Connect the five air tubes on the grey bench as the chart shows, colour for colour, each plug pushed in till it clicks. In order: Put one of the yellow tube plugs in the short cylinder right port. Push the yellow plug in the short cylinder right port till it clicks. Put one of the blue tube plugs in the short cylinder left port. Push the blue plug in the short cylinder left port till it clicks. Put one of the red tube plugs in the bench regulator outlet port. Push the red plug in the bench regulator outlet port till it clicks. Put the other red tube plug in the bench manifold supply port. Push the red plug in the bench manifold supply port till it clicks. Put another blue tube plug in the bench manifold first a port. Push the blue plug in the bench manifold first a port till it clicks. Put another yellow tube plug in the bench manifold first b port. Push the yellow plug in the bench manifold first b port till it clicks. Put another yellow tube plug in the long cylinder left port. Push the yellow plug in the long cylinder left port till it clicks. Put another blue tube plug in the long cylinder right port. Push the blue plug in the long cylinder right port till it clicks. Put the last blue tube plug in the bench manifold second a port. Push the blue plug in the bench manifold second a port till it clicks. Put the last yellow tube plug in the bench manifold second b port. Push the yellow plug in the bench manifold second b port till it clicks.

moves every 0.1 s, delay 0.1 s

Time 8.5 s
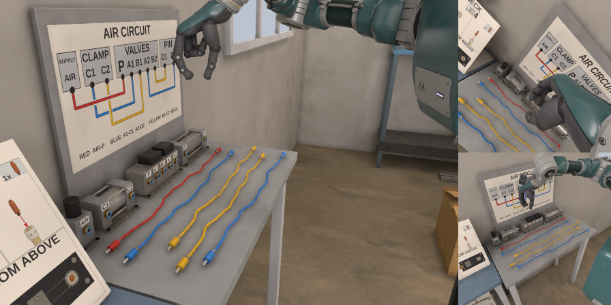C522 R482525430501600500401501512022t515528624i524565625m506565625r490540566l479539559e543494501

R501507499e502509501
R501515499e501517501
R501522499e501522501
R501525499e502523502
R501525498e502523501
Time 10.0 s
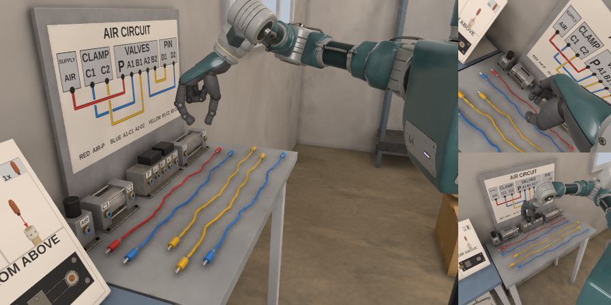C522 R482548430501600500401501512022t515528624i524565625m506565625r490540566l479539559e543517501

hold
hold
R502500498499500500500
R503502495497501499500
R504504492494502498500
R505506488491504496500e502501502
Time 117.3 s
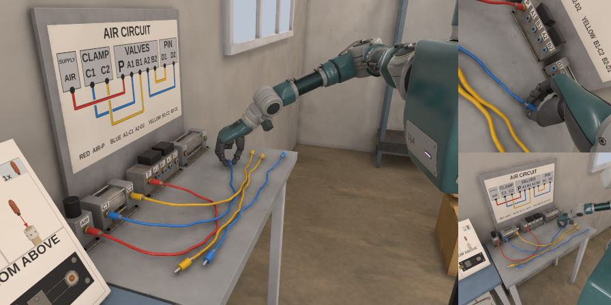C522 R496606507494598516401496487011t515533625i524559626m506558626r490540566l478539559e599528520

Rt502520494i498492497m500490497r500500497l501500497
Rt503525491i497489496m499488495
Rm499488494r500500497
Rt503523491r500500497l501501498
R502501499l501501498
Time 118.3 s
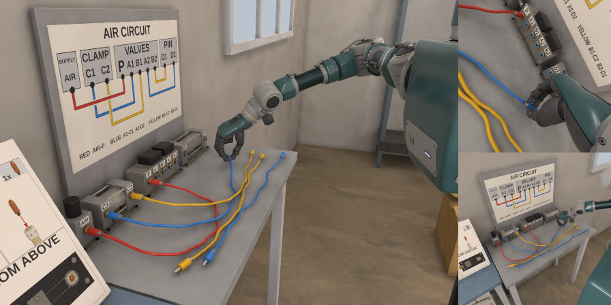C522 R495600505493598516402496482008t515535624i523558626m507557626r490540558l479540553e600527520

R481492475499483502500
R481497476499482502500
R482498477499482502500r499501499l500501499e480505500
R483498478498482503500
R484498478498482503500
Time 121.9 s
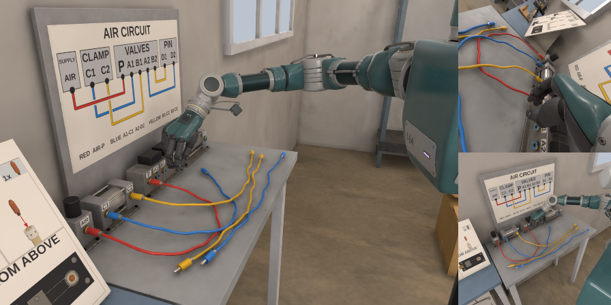C522 R464589466476597497453485413016t515532624i524563625m507563625r490540565l479539559e564537513

R516497529502518497500
R514499530503518497500
R514500531503518497500
R515502532503517497500
R514509528502515497500
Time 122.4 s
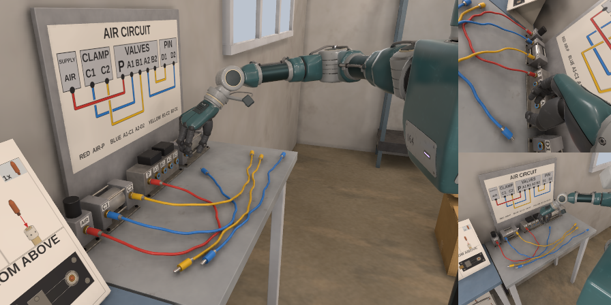C522 R472586483482598508426492433022t515528624i524566626m506566625r490540566l479539559e577532518

R511517521502513498500
R506520512502509499500
R503518504501505499500
R501511500
hold
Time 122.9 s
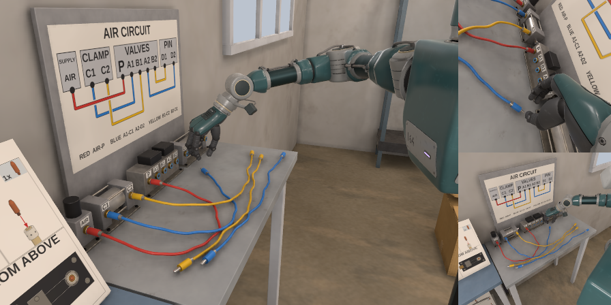C522 R477595493488598513414496449022t515528624i524566626m506566625r490540566l479539559e582532519

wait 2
R501499498
R501500498
R503504495
R504508493500499500500
R504511494
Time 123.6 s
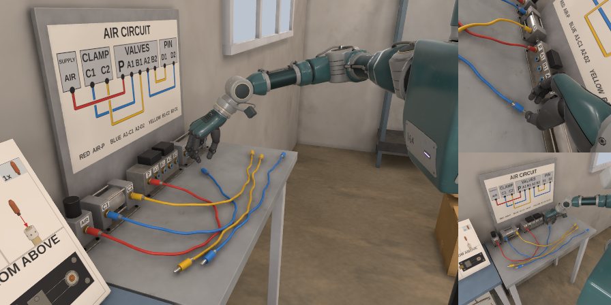C522 R477596493488598513414497449022t515528624i524566626m506566625r490540566l479539559e582533518

R503512495
R502513497e496501499
R501513498e495501499
R501510499
R501508499
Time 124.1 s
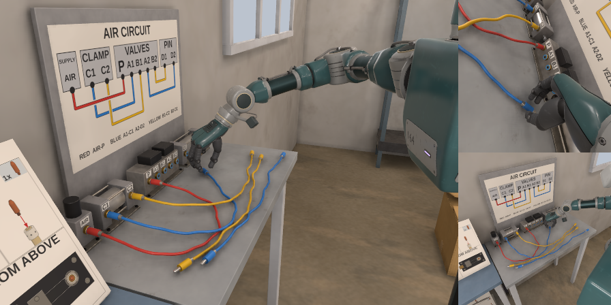C522 R478603491488598513414497448022t515528624i524566626m506566625r490540566l479539559e581533518

R501505499
R501503498
hold
R501502499
hold
hold
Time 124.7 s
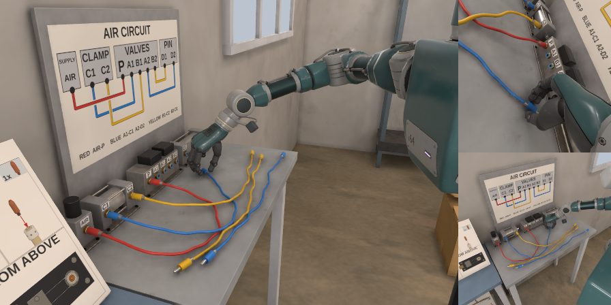C522 R478606491488598513414496449022t515528624i524565625m506566625r490540566l479539559e581534518

hold
R502501499t500503500i500498500m500498500
Rt500505500i500496500m500496500
Rt500505500m500496500
Rt500504500i500495500m500495500
R502501499t500504500i500495500m500495500
Rt500504500i500495500m500495500
Rt500499500m500501500
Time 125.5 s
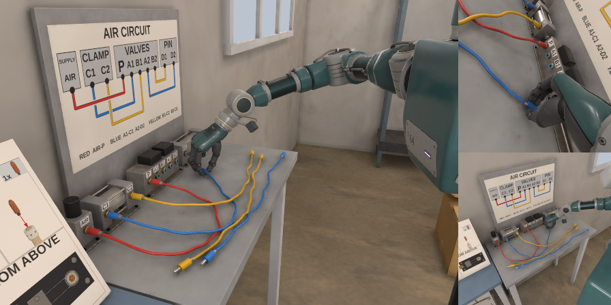C522 R478605491488598513414496449012t515534624i524561626m506560625r490540566l479539559e581534518

Rt500508497i499496498m500497498r500500499l500500499
Rt501517494i499492497m500493496r500500497l500500498
Rt502523491i498490496m500490495l501500497
Rr500500497
Ri498489496m499490496r500500497l501501497
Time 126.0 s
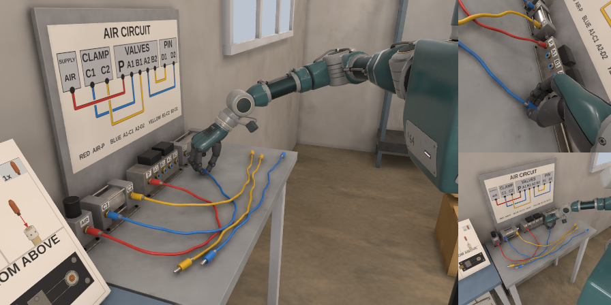C522 R478606491488598513414496449008t515536624i524559625m507559625r490540564l479539558e581534518

R501500499r500500497
R501494499r500500497l500500498
R501487497501499500500r500500497l500500498
R497480490500495501500
R493479484499490502500t503520492r500501498l500501498
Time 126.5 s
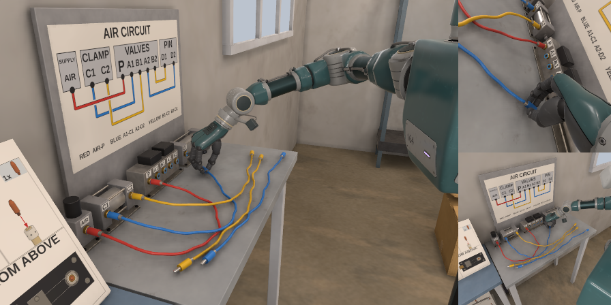C522 R478603491488598513415497448008t515536624i524559625m506558625r490540559l479540554e581534518

R489485480498486502500
R488491478497484503500
R489496478497483503500r499501499l500501499
R490498479498483503500
R489498479498483503500
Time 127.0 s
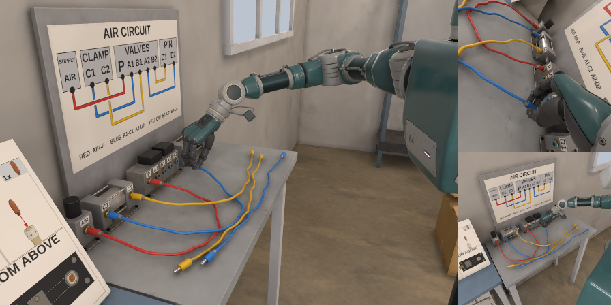C522 R472597481481598506430491429008t515536624i524559625m506558625r490541557l479541552e576535517

R488498479497483503500r500501499
R487499479497483503500
R485499479498483503500
R485499480498486502500e473508488
R485500482498489502500e475506488
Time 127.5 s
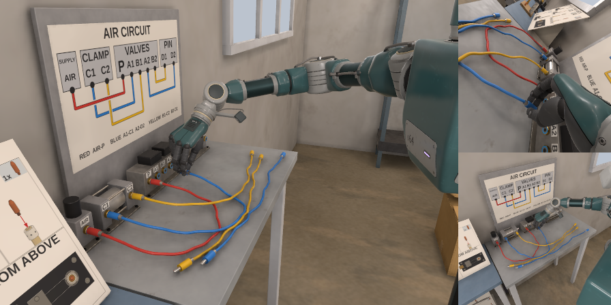C522 R465596470475597495457484411008t515536624i524559625m506558625r490542556l478541551e564541512

R487500486
R490500490500498501500
R495500495
hold
hold
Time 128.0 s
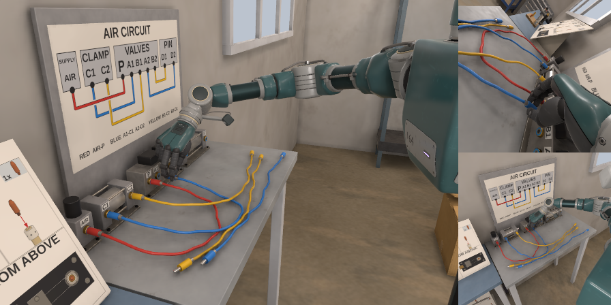C522 R458597463474596491467482407008t515536624i524559625m506558625r490542556l478541551e556543508

hold
hold
hold
R502500499
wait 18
Rt504520492m499490495r500501499
hold
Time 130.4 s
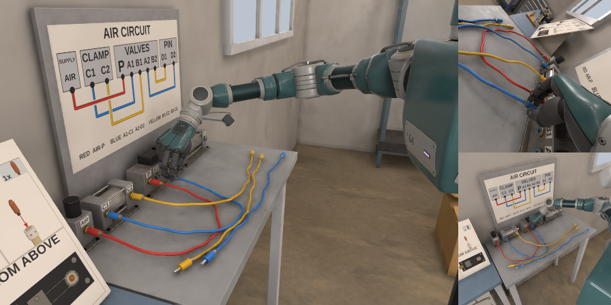C522 R459597464474596491466482407008t515536624i524559625m506558625r490542556l478541551e556543508

hold
hold
hold
hold
hold
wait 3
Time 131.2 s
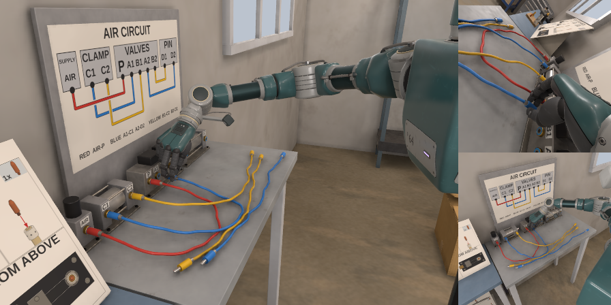C522 R459597464474596491466482407008t516536624i524559625m506558624r490543556l478541551e556543508

hold
hold
hold
hold
hold
hold
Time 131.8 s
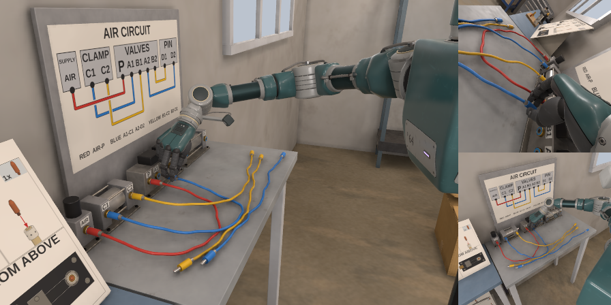C522 R459597464474596491466482407008t516536624i524559625m506558624r490543556l478541551e556543508

Rt502520493i498488496m500492497
hold
hold
hold
hold
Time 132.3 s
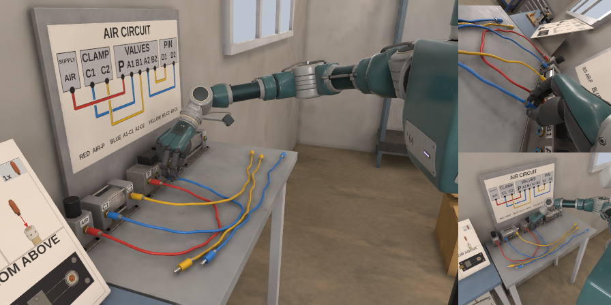C522 R459597464474596491466482407007t516536624i524559626m506557625r490543556l478541551e556543508

hold
hold
hold
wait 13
Rt503520492i497488495m499493497
hold
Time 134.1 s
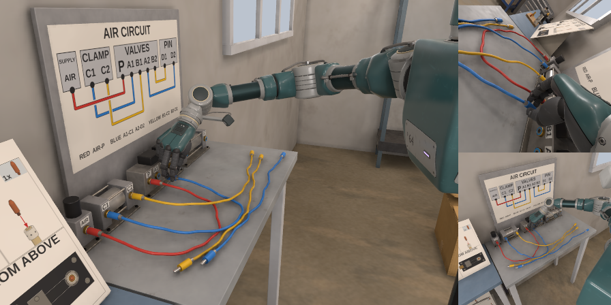C522 R459597464474596491466482407007t516536624i524559626m506557625r490543556l478541551e556543508

hold
hold
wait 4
R497499499501501501500
R494499499502501503500
R494499499
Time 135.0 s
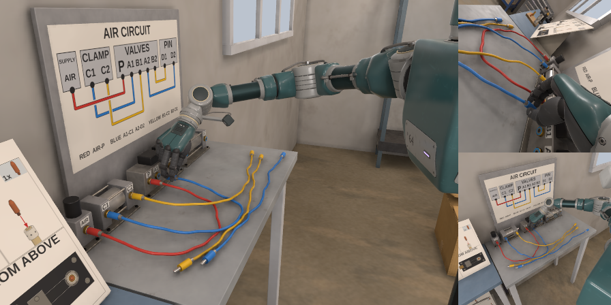C522 R458597464474596492466483408007t516536624i524559625m505558625r490543556l478541551e556543508

R497499500
R499499500
R500499499
R499499499
R498499500
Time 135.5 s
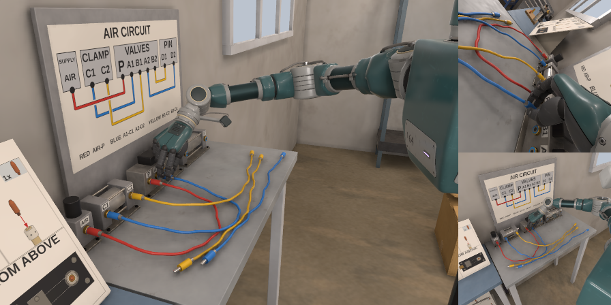C522 R456597464472596493466483407007t516536624i524559625m505558625r490543556l478541551e555543507

hold
R499499499
hold
hold
hold
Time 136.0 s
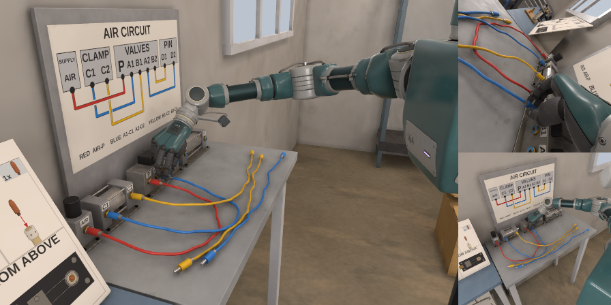C522 R455597464472596493466483407007t516536624i524559625m505557625r490543556l478541551e554543507

R499500500
R497500501
R497500501t501520492i497487495
R497500501t501515494i498490496m500495498
R497500501t500505498i499497499m500498499
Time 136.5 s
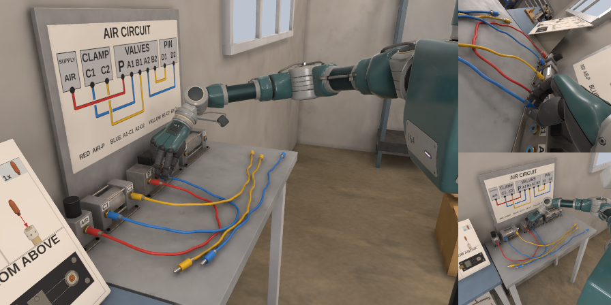C522 R454597465472596493466483407007t516536624i523559625m505557625r490543556l478541551e553543506

Rt500499500i501501500m500501500
Rt500499500i500502500
Rt500498500i500502500m500502500
Rt500498500i500502500m500502500
Rt500495500i500504500m500505500r500499501l500499501
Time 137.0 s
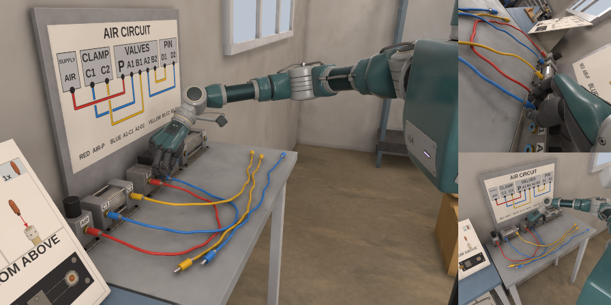C522 R453597465472596493466483407012t517534624i524561625m506560625r490543556l478541551e553543506

Rt499496500m500505500r500499502l501498503
Rt499497500r500500505l501498505
Rr500499504l500500504
R503499498500499501500m501500500r500499507l500500503
R510500495503494503500
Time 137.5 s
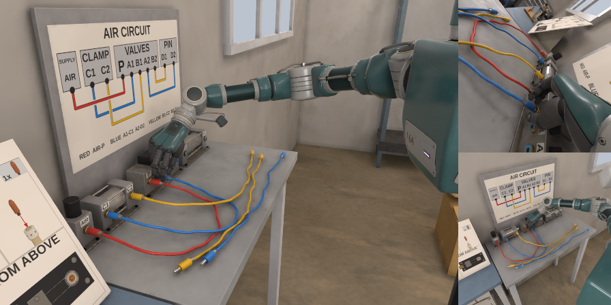C522 R453597465472596493466483407021t516529624i524565625m506565625r490541561l478540556e553543506

R517501493506488505500r500499504l500500502
R516502494507487505500
R511503496506489504500l500500502
R507503496505490504500
R506503497504491504500
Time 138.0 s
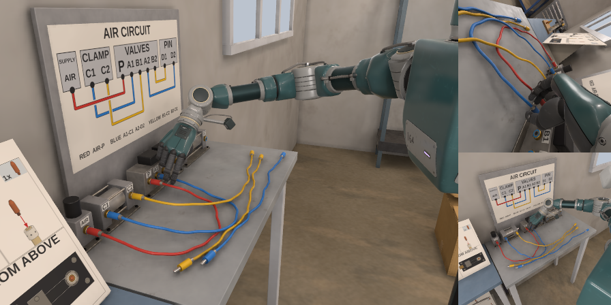C522 R459599463464593496487491401021t516529624i524565625m507564625r490540566l478540559e556544508

R505501498503494502500
R503500499
hold
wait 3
R502499500t499502500i500497500m500498501
Rt499504500i500495500m500496501
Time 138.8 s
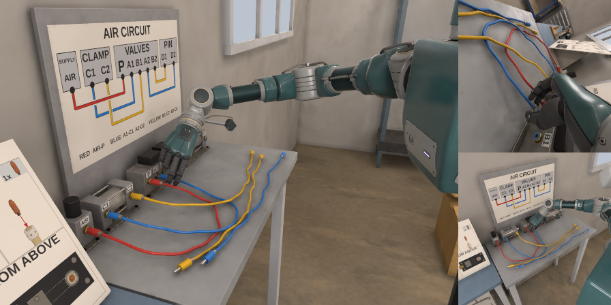C522 R460599463463593496493493400021t516529624i524565625m507564625r490540566l478540559e556544508

Ri500495500m500495500
Rt500504500i500494500m500494500
Rt500504500i500494500m500494500
Rt500504500i500494500m500495500
Rt500504500i500493499m500500499
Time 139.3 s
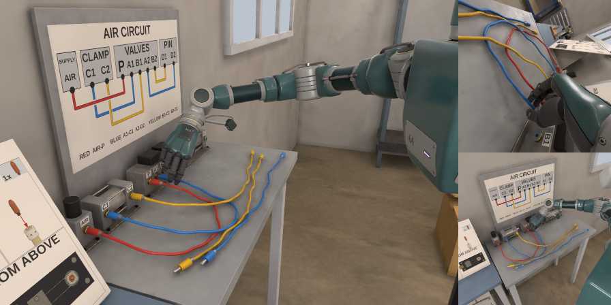C522 R461599463463593496493493401008t515535624i524558626m507558626r490540566l478540559e557544508

Rt500504500i500493499
Rt500505500i499493499
Rt500506500i499496499
Rt500507499i498497498
Rt500508499
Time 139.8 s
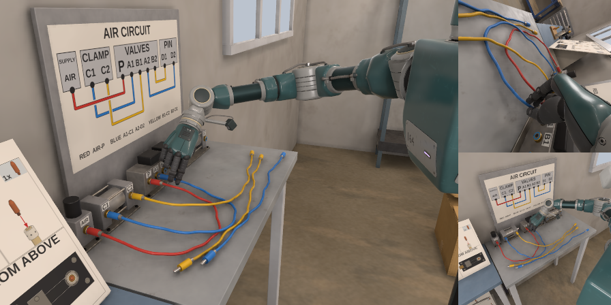C522 R461599463463593496493493401004t515537625i525554627m507558625r490540566l478540559e557544508

Rt501513496i498490497m499496499r500500499
Rt502521492i497486495m499492497r500500497l501500498
Rt503528488i495483493m499489495
Rr500500497l501501497
Rr500500497
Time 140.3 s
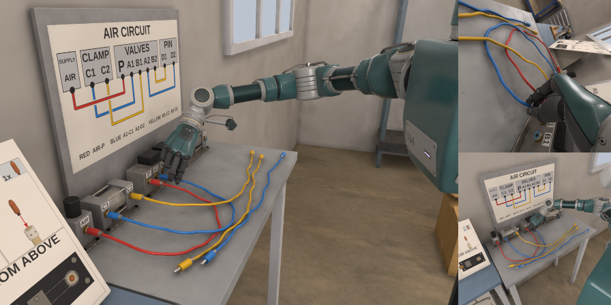C522 R461599463463593496492493401001t515539625i524553627m506556624r490540563l479540557e557544508

R498497499l500500498
R495496499t504526489r500500497l500500498
R493495499l500500498
R491496501r500501497l500501498e493497497
R491497502l500501498
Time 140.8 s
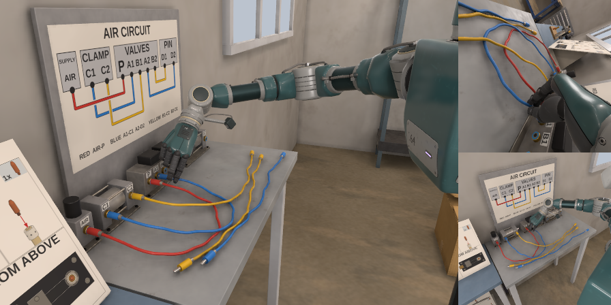C522 R460598463464593496493493400000t514539625i522553627m506556624r490540559l479541553e555543507

R490497502l500501498
Rr499501499l500501498
R495497501
R495497501r500501499
Rr500501499
Rr500502499
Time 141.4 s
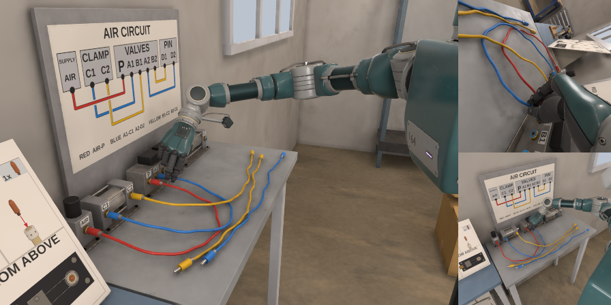C522 R459598463464593496493493400000t514539625i522553626m506556624r490542556l478542551e554543507

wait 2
R498498500
R501499498
R503500498
R504500498
hold
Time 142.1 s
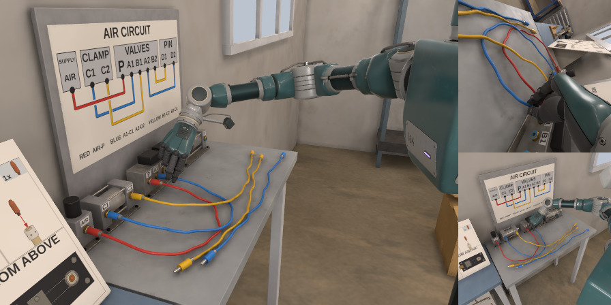C522 R459598463463593497492493401000t514539625i521553626m506556624r490543556l478542551e555543508

R502499498
R500499498t503517493i500489496m500496498r500499502l500499501
R499499499t502502498i502503500m500503500r500499504l501498505
Rt501491499i502511500m500509501r500496507l501497506
R501497499t501490499i500510498m500510501r500498507l501498506
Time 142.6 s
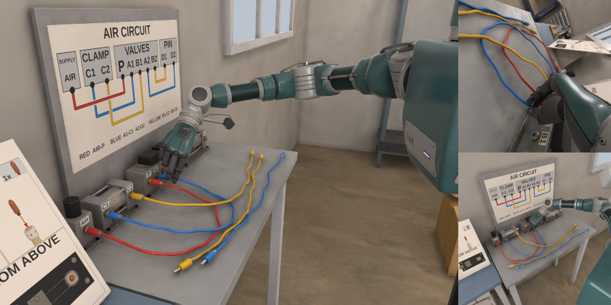C522 R459598463463593497493493401004t514538625i524556627m506557624r490542559l478540554e555543508

R506490499t500490500i500511498r500499505
R511482500500501500500t500498500i500502499m500500501r500501503
R519475505500505500500t500499500i500502500m500501500r500500502l500500502
R524474511499510499500l500500501
R527479519499514499500
